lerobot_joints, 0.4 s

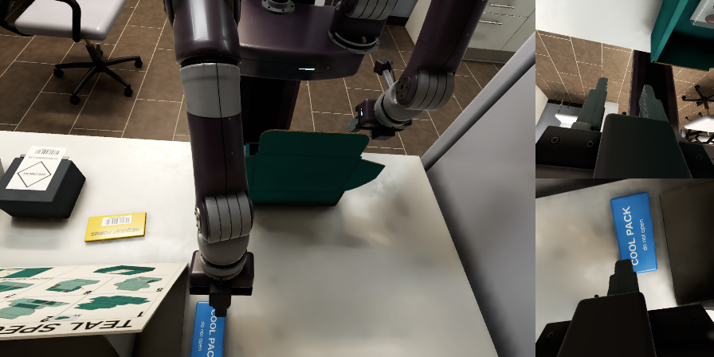R joints -10 67 2 64 -11 27 19, 657 -98 66, 34 -2 -94, 0 -100 3, 0. L joints 2 26 15 119 -2 48 0, 287 202 154, -46 0 -89, 1 -100 -1, 44. Torso joints 681. Base. Camera 744 -71 607, -56 9 -83, 1 99 10
{"right_j1.pos": -10.4, "right_j2.pos": 67.5, "right_j3.pos": 1.8, "right_j4.pos": 64.2, "right_j5.pos": -10.7, "right_j6.pos": 27.4, "right_j7.pos": 18.8, "right_grip.pos": 0, "left_j1.pos": 2.1, "left_j2.pos": 26.0, "left_j3.pos": 14.7, "left_j4.pos": 118.5, "left_j5.pos": -1.6, "left_j6.pos": 47.8, "left_j7.pos": -0.3, "left_grip.pos": 47, "t1.pos": 680.6, "forward.pos": 0.0, "left.pos": 0.0, "turn_left.pos": 0.0}

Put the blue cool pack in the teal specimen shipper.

{"right_j1.pos": -10.1, "right_j2.pos": 72.2, "right_j3.pos": 2.7, "right_j4.pos": 61.3, "right_j5.pos": -10.3, "right_j6.pos": 26.5, "right_j7.pos": 18.2, "right_grip.pos": 0, "left_j1.pos": 2.1, "left_j2.pos": 26.1, "left_j3.pos": 14.7, "left_j4.pos": 118.4, "left_j5.pos": -1.6, "left_j6.pos": 47.9, "left_j7.pos": -0.3, "left_grip.pos": 47, "t1.pos": 680.6, "forward.pos": 0.1, "left.pos": 0.0, "turn_left.pos": 0.0}
